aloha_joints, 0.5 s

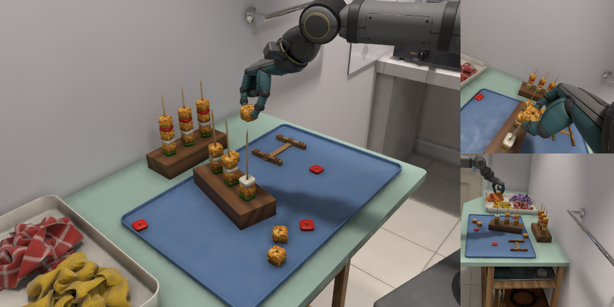R joints -13 1 17 90 -6 49 39, 469 246 245, 0 34 -94, 100 -2 0, 14, tips 13 20 104, 13 55 105, 6 38 53. Torso joints 384. Base. Camera -141 634 578, 75 -42 -51, -51 -86 -5
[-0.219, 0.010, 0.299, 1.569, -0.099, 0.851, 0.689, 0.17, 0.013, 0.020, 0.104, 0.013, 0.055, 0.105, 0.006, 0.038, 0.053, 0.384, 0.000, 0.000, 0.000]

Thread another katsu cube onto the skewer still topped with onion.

[-0.206, 0.026, 0.287, 1.556, -0.066, 0.842, 0.633, 0.01, 0.014, 0.035, 0.100, 0.015, 0.041, 0.101, 0.006, 0.037, 0.054, 0.384, 0.000, 0.000, 0.000]
